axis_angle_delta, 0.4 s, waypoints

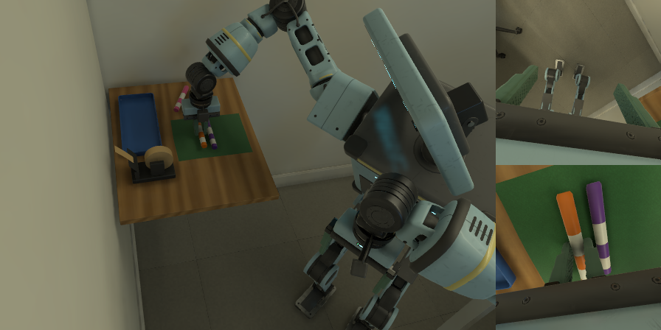R 194 -640 30, 0 0 -100, -83 56 0, 17. L 432 -7 267, 0 0 -100, 0 -100 0, 110. Base. Camera 891 35 963, -55 -37 -74, -64 76 10

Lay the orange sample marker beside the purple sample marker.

right position: 0.1 0.0 -1.7; rotation: -0.52 -0.85 -0.13 0.6; gripper: 3.2
left position: 0.0 0.0 0.0
